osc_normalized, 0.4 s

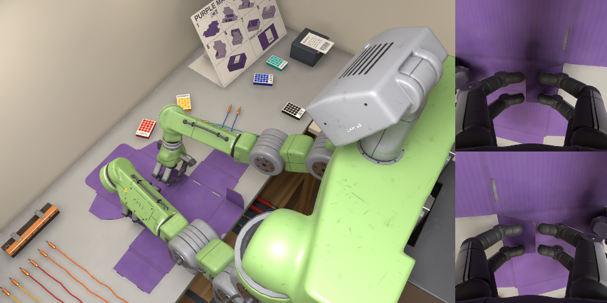R 594 -80 815, 0 21 -98, -1 98 21, 19, tips 18 -18 131, 18 17 130, -18 17 130, -18 -18 130. L 593 47 815, -1 -20 -98, 0 98 -20, 19, tips 18 18 131, 18 -18 131, -18 -17 130, -18 18 131. Base. Camera 1 453 2043, 33 -48 -81, -83 -56 0

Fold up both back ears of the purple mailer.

[-0.005, 0.015, -0.121, 0.000, 0.000, 0.000, 0.68, 0.000, 0.000, 0.000, 0.000, 0.000, 0.000, 0.000, 0.000, 0.000, 0.000, -0.006, 0.005, -0.001, -0.019, -0.120, 0.000, 0.000, 0.000, 0.68, 0.000, 0.000, 0.000, 0.000, 0.000, 0.000, 0.000, 0.000, 0.000, 0.000, 0.000, 0.000, 0.000, 0.000, 0.000]
